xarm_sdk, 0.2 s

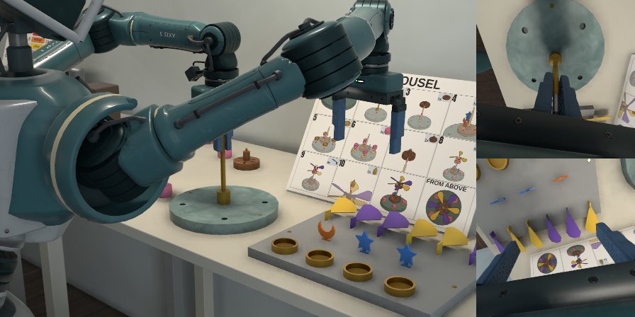R 505 -309 178, 0 0 -100, 0 100 0, 110. L 422 -21 129, 0 1 -100, 98 -21 0, 10. Base. Camera -432 -1010 496, 64 71 -29, 74 -67 -1
right.set_servo_cartesian([505.3, -308.6, 178.2, 180.0, 0.0, 180.0])
right.set_gripper_position(850)
left.set_servo_cartesian([421.8, -20.8, 128.9, 179.9, -0.3, 77.7])
left.set_gripper_position(75)
base.move(0.0, 0.0, 0.0)

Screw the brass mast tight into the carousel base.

right.set_servo_cartesian([505.3, -308.6, 178.1, 180.0, 0.0, 180.0])
left.set_servo_cartesian([421.7, -20.8, 127.9, 179.9, -0.3, 51.0])
left.set_gripper_position(0)
base.move(0.1, 0.0, 0.0)
